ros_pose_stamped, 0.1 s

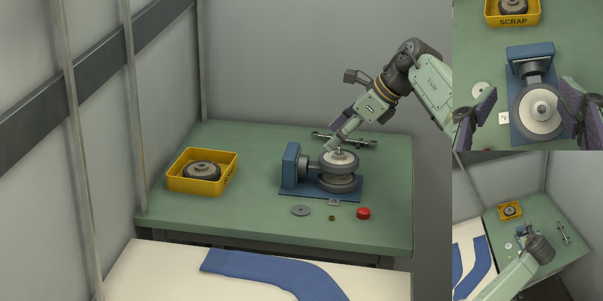R 694 -94 136, 61 -14 -78, -24 -97 -1, 73. Camera 726 1209 766, 14 -88 -45, -99 -14 -3
pose: {position: {x: 0.6938, y: -0.0943, z: 0.1357}, orientation: {x: 0.936, y: -0.113, z: 0.331, w: 0.037}}
gripper: {position: 0.0734}

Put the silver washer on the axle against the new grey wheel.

pose: {position: {x: 0.7182, y: -0.0613, z: 0.1367}, orientation: {x: 0.959, y: -0.117, z: 0.255, w: 0.027}}
gripper: {position: 0.0583}
